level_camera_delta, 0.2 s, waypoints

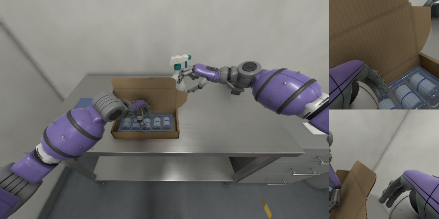R 89 311 433, -60 78 18, -70 -62 36, 44, tips 15 17 125, 23 76 126, 6 77 125, -10 40 66. L -84 437 347, 24 97 -2, -17 3 -99, 43, tips 15 -18 124, 24 -76 125, 6 -76 125, -10 -40 66. Base. Head 0 47. Camera 499, 0 73 68, 100 0 0

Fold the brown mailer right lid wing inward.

R487520494500500500501t500499500r500500500 L500503499499500500501t500500500i500500500m500499501r500500500 B500500500
